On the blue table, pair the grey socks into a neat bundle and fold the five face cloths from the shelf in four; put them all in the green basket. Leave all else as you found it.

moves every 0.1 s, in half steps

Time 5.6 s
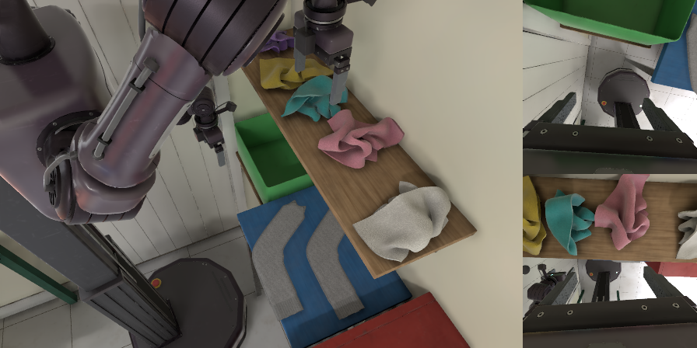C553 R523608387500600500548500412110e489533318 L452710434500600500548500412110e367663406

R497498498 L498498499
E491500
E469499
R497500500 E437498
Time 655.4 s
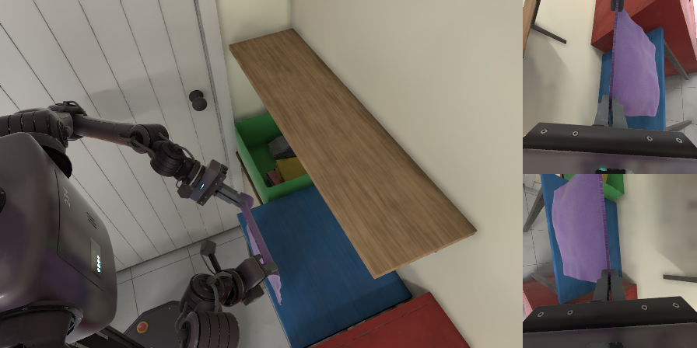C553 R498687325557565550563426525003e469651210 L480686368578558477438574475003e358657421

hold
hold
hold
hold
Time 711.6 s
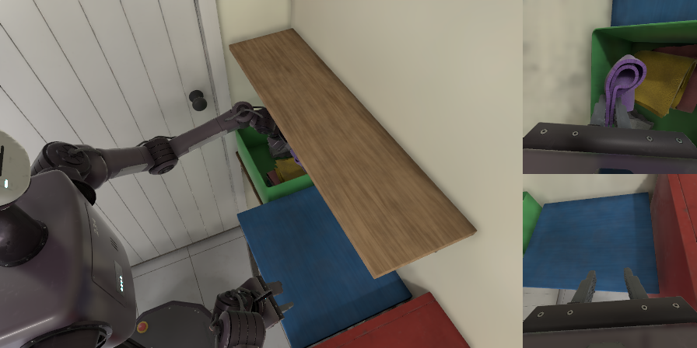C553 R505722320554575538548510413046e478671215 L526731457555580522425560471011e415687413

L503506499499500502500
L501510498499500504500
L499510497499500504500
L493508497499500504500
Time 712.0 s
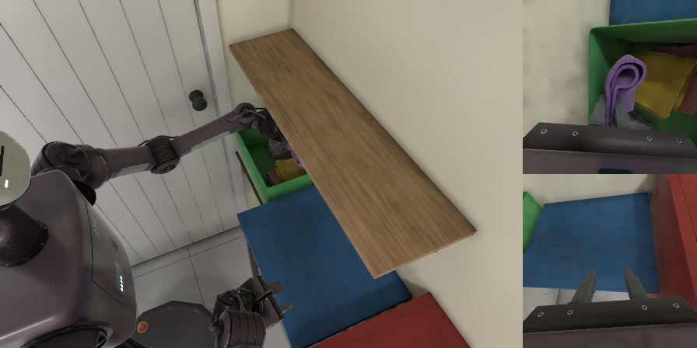C553 R505722320554575538548510413046e478671215 L527733457554581521424558470011e417686412

L489504496499500504500
L487504495498500506500
L487504495498500506500
L489504496498500506500
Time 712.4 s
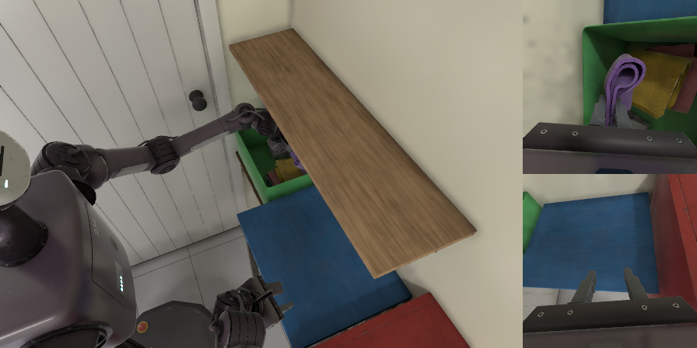C553 R505722320554575538548510413046e478671215 L525735457552583520423556470011e416687412

L489506496
L488504493499500504500
L488504493499500504500
L487504495498500506500
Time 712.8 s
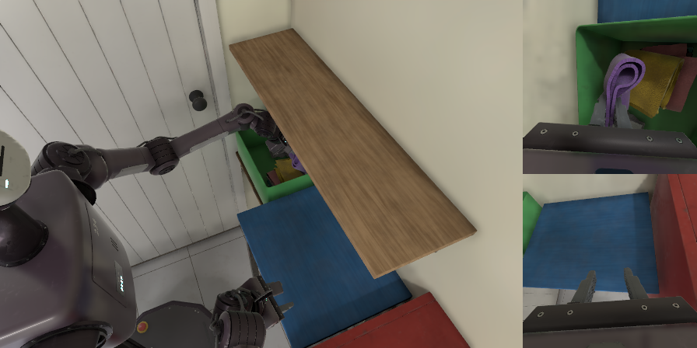C553 R505722320554575538548510413046e478671215 L523736456550584520421554469011e416687412

L487504495
L488504493499500504500
L487504495499500504500
L489502496499500504500
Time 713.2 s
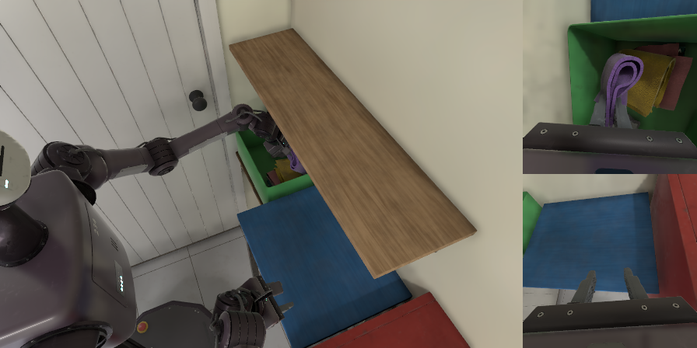C553 R505722320554575538548510413046e478671215 L521738455548586519420551469011e415688412

L487504495498500506500
L488504493e503506493
L488504493499500504500
L488504493499500504500
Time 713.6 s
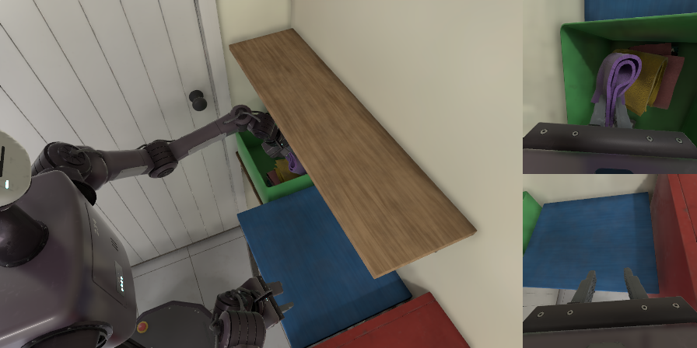C553 R505722320554575538548510413046e478671216 L519739454546587518419549468011e414689411

L489502496500500504500
L487504495500500506500
L487504495
L487506495499500504500
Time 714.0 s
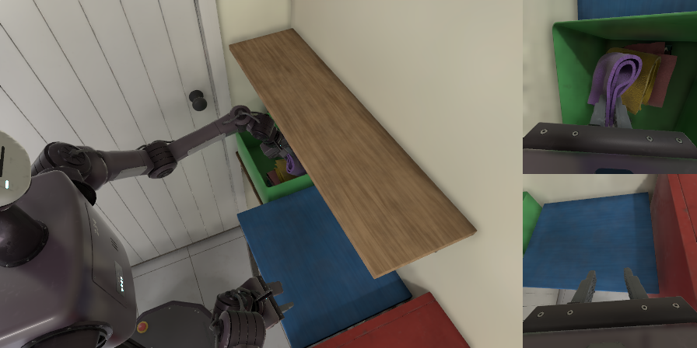C553 R505722320554575538548510413046e478671216 L517740453543588518418547468011e414690411

L487506495499500504500
L489504496498500506500
L489504496
L488504493499500504500
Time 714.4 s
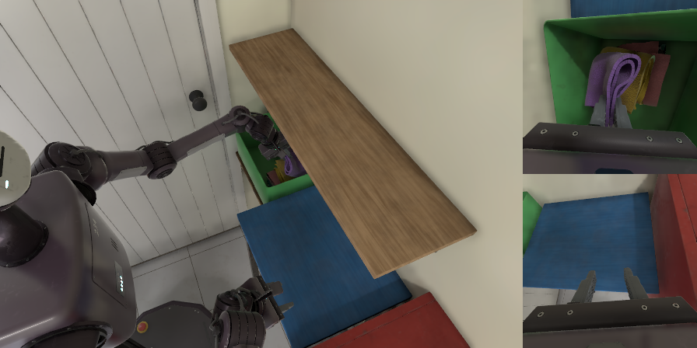C553 R505722320554575538548510413046e478671216 L514741452541590517417545468011e413690411

L487506495499500504500
L489504496498500506500
L489506496
L490504494499500504500
